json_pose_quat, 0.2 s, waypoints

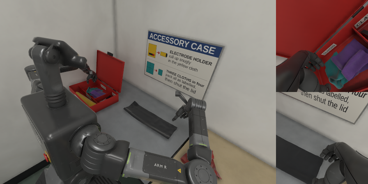R 543 -260 984, -17 39 -91, 98 11 -14, 59, tips 15 10 124, 21 84 126, 4 84 125, -13 84 122, -28 87 110. L 441 543 939, -15 25 -96, -99 -6 14, 48, tips 15 -15 124, 21 -79 125, 4 -79 125, -13 -79 122, -28 -82 110. Base. Camera -92 -469 1559, 64 54 -55, 67 -74 5
{"right": {"position": [0.543, -0.260, 0.984], "rotation": [0.198, -0.663, -0.717, -0.088], "gripper": 0.059, "thumb": [0.015, 0.010, 0.124], "index": [0.021, 0.084, 0.126], "middle": [0.004, 0.084, 0.125], "ring": [-0.013, 0.084, 0.122], "little": [-0.028, 0.087, 0.110]}, "left": {"position": [0.441, 0.543, 0.939], "rotation": [0.036, -0.714, 0.684, 0.142], "gripper": 0.048, "thumb": [0.015, -0.015, 0.124], "index": [0.021, -0.079, 0.125], "middle": [0.004, -0.079, 0.125], "ring": [-0.013, -0.079, 0.122], "little": [-0.028, -0.082, 0.110]}, "base": [0.000, 0.000, 0.000]}

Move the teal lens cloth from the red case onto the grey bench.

{"right": {"rotation": [0.199, -0.663, -0.717, -0.088], "little": [-0.028, 0.086, 0.110]}, "left": {"position": [0.442, 0.558, 0.933], "rotation": [0.041, -0.723, 0.674, 0.146], "middle": [0.004, -0.078, 0.125]}}
